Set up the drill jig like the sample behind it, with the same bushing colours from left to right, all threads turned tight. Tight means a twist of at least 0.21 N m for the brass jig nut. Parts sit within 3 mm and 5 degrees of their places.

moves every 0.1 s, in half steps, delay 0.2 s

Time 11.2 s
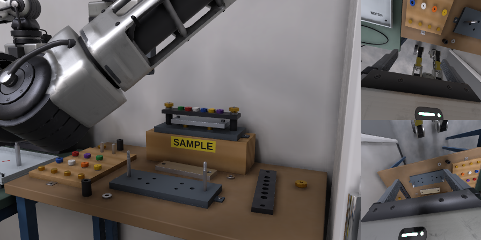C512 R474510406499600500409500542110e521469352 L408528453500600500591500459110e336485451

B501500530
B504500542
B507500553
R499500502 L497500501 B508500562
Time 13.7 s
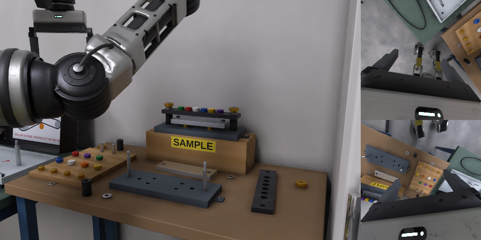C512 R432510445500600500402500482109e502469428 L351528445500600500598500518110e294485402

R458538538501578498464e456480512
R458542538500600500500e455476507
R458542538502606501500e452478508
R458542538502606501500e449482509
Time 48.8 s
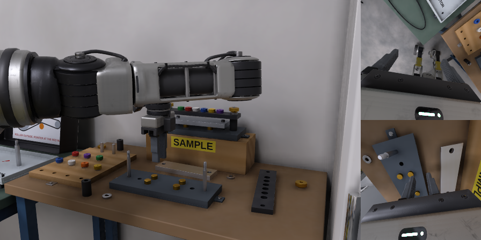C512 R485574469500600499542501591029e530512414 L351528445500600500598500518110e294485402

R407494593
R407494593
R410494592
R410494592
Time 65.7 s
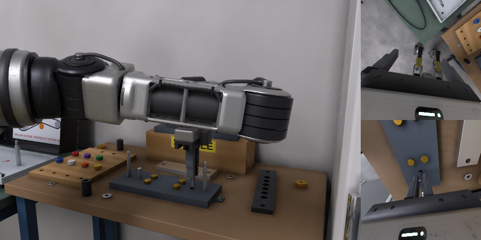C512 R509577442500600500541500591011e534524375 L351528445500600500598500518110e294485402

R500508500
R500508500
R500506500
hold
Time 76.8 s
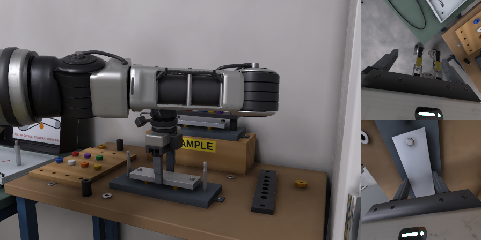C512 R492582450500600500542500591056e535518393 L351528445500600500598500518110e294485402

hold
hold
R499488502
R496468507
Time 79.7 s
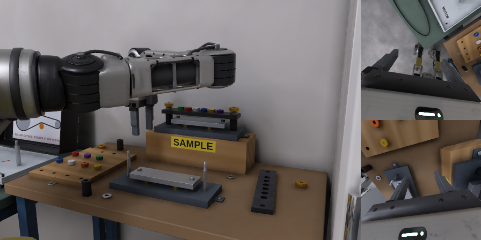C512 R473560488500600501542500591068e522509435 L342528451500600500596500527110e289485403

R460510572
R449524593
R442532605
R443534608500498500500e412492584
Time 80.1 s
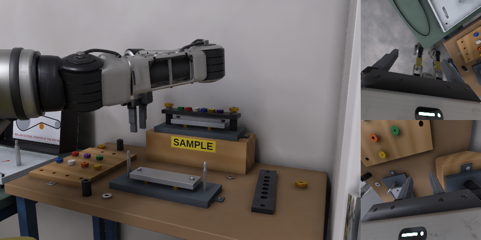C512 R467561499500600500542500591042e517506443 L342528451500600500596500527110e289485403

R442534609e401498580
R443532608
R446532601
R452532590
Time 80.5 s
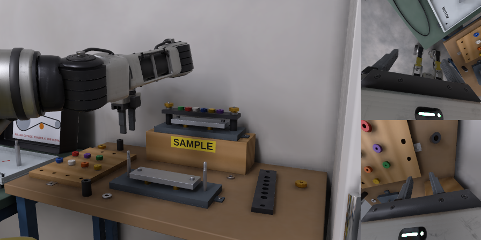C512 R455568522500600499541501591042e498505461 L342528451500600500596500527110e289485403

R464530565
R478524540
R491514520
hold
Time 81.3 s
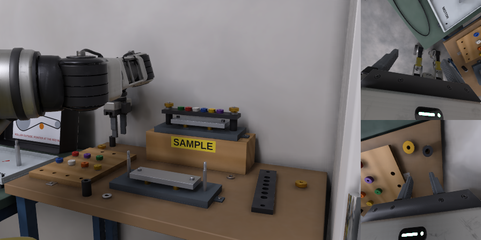C512 R445576540500600500541500591042e472512473 L342528451500600500596500527110e289485403

hold
R504500500 B500500502
R510500499500502500500 L497500498 B500500506
R513500498 L494500494500498500500 B500500511
R514498496500502500500 L490500492500496500500 B500500514
R519498495500504500500 L491500491500496500500 B500500517
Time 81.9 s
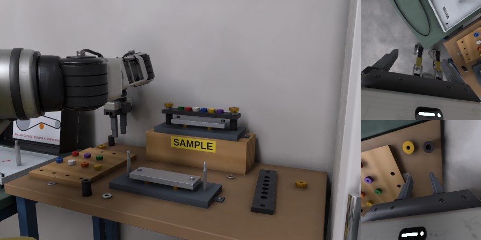C512 R445576540500600500541500591042e472512473 L341528450500600500596500527110e288485402

R528500495500506500500 L491500491500496500500 B500500519
R533500493500506500500 L492500493 B500500521
R536500493500506500500 L495500497500498500500 B500500521
R540500490500506500500 B500500520
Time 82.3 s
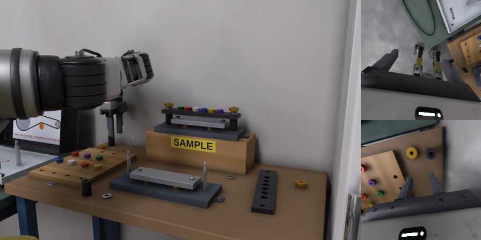C512 R441576541500600500539500592042e471511476 L335528445500600500594500535110e286486394

R543502489500506500500 B500500518
R542500491500508500500 L503500502 B500500516
R536500493 L504500505500502500500 B500500512
R533500493500506500500 L505500507500504500500 B500500508
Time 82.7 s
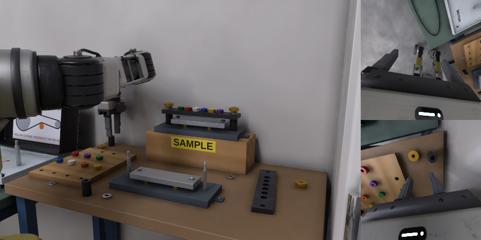C512 R440576541500600500538500593042e473511478 L331528440500600500591500541110e284486387

R528500495 L509500509500504500500
R524500495500504500500 L510500510500504500500
R518500496 L507500508
R513500498500502500500 L504500505500502500500
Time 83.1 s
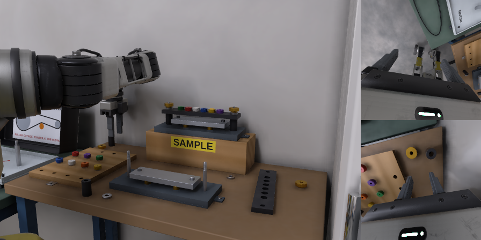C512 R442576540500600501539500592042e476510478 L330528440500600500591500541110e285486385

R505500498
hold
hold
R488492509
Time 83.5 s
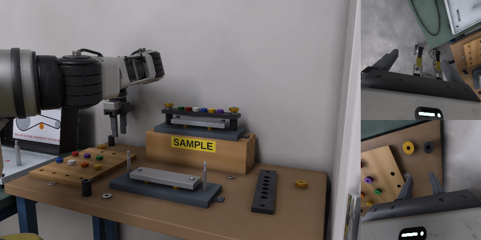C512 R445576540500600501541499591042e479510477 L331528441500600500592500540110e285485387

R473488519500496500530
R457490533500488500500
R448500540500482500500
R454508534500486500500
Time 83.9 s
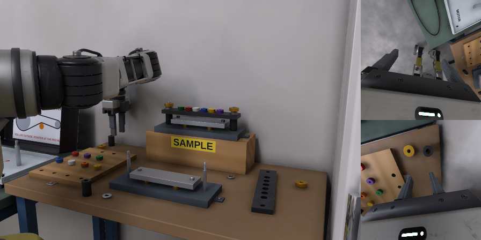C512 R444575541500600501541500591042e475510478 L331528441500600500592500540110e285485387

R470514520
R487508511
hold
hold
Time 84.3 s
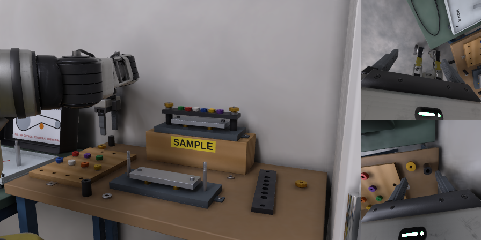C512 R434576548500600500532500595072e459513481 L331528441500600500592500540110e285485387

hold
hold
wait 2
R501500503
hold
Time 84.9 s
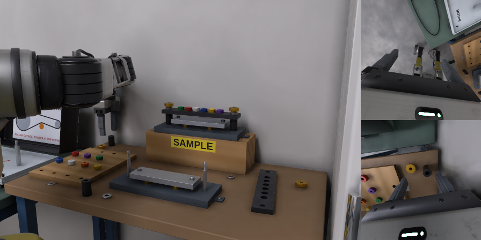C512 R433576549500600500532500595072e458514481 L331528441500600500592500540110e285485387

hold
hold
R502514505509500496500
R504530514520500493500
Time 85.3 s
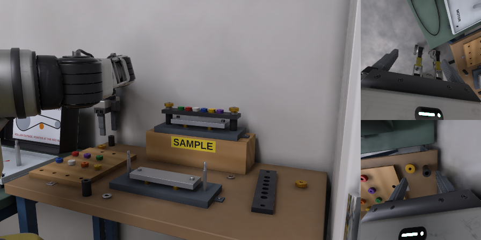C512 R433576549500600500532500595072e457514481 L331528441500600500592500540110e285486387

R506536515522500494500
R505530512516500495500
R502520508509500496500
R501510503504500497460
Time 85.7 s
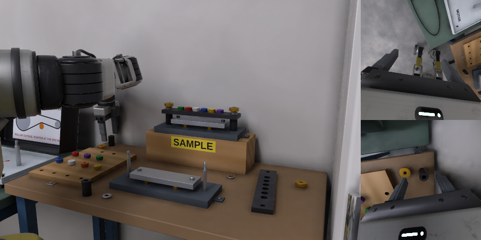C512 R434582552504599513531487594072e462514481 L331528441500600500592500540110e285486387

R498502499502500501460
R500500500500500500460
R500500500500500500461
hold
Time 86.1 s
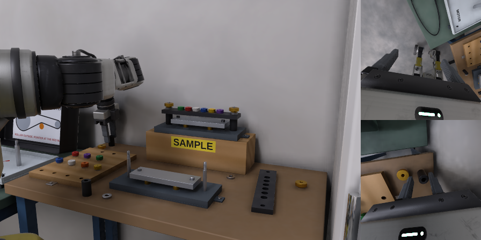C512 R434583552505599516531483593030e464515481 L331528441500600500592500540110e285486387

hold
hold
hold
R498496495491500504500
R496488486481500505500
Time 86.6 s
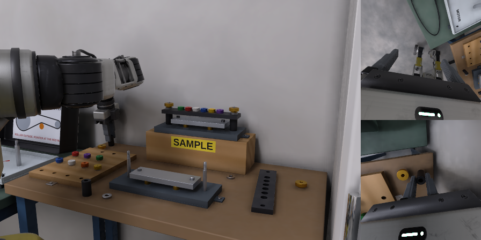C512 R434583552505599516531483594023e464515481 L331528441500600500592500540110e285486387

R494478485478500506500
R494472485481500505500
R496462486488500505500
R495456484
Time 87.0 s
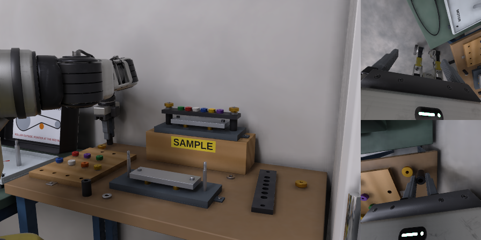C512 R433580550501600503532496595023e459515481 L331528441500600500592500540110e285486387

R493456464
R485458441
R481458423
R479454410
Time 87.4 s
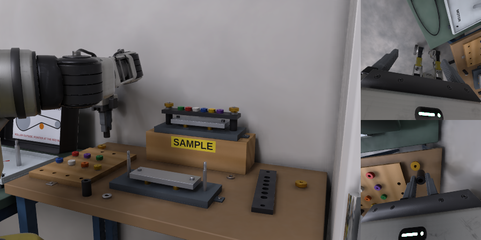C512 R432572544500600500532500595023e463511481 L331528441500600500592500540110e285485387

R475452401
R473450396e549468477
R474452399e539470478
R475458404
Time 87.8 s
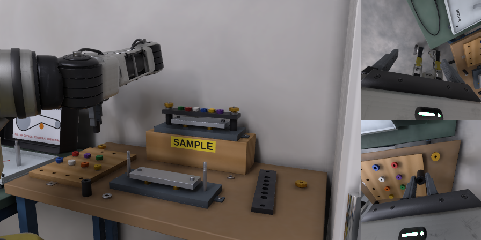C512 R427562525500600501532499595023e478504476 L331528441500600500592500540110e285486387

R478466419
R484480438
R489494462
R495500484
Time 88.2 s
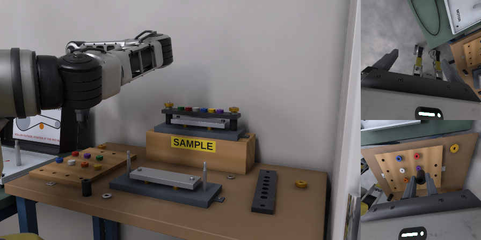C512 R422554506500600500532500595023e485499472 L331528441500600500592500540110e285485387

R498500495
hold
hold
hold
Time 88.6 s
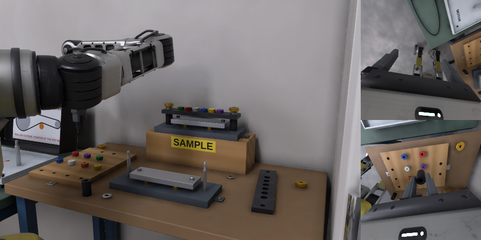C512 R421554502500600500532500595023e486499472 L331528441500600500592500540110e285485387

hold
hold
R497500501
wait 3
B500500498
B500500489
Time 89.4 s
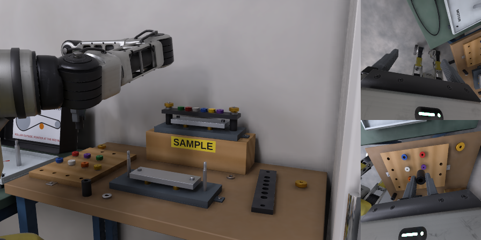C512 R421554502500600500532500595023e486499472 L331528441500600500592500540110e285485387

B500500474
R503498499 L502500501 B500500459
R504498500 B500500446
L502500501 B500500437
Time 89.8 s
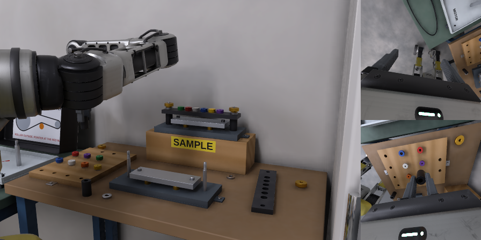C512 R427554502500600500536500593023e489499469 L335528445500600500594500535110e286485391

R503500499 L502500501 B500500430
B500500427
B500500428
B500500432
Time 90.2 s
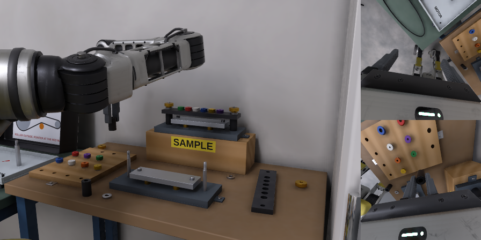C512 R452554495500600500554500584023e506499452 L350528457500600500599500517110e291485412

B500500439
B500500449
B500500463
R497498501 B500500478
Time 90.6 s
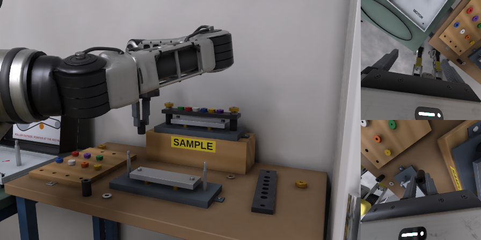C512 R473554485500600500567500574023e520499430 L365528466500600500600500499110e301485435

L498500499 B500500492
R496498503 L496500500
hold
hold
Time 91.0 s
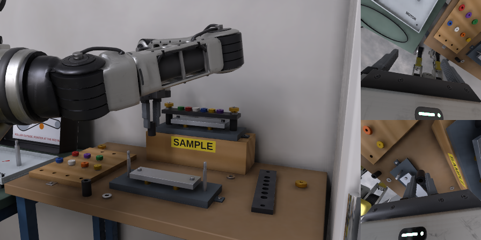C512 R481554480500600500573500568023e523499422 L373528469500600500600500492110e306485443

hold
R488496484
R475492468500496500500
R469494460500484500500
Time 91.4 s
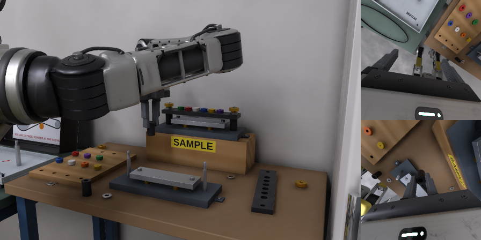C512 R480554480500600500573500569023e523499422 L372528469500600500600500492110e306486442

R469500460500472500500
R469506460500464500500
R469508460500462500500
R469510460498466499500
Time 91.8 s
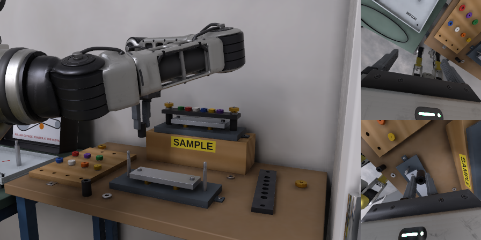C512 R474553472500600500562500578023e524499421 L372528469500600500600500492110e306486442

R471512461498472499500
R477518471499482502500
R486524481
R494518490
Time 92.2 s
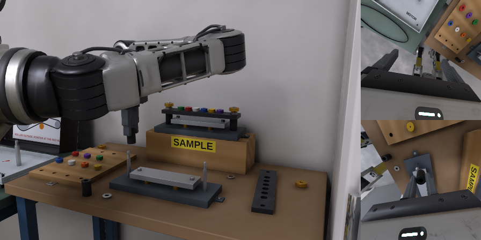C512 R467556463501600500542500591023e525500420 L372528469500600500600500492110e306486442

R497506496
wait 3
R500502500
R500504500501500498500
R500508500
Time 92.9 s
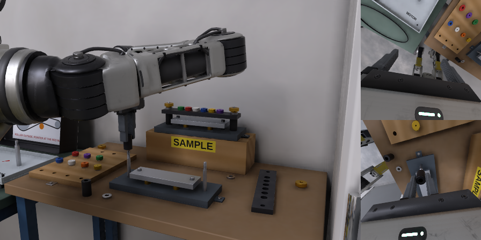C512 R466559462500600500541500591023e525501420 L372528469500600500600500492110e306486442

R500510500
R500512500
R500512500
R500510500
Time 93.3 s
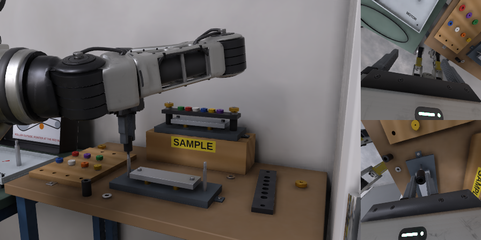C512 R466560462500600500541500591023e525502421 L372528469500600500600500492110e306486442

R500510500
R500510500e500498500
R500512500e500498500
R500510500
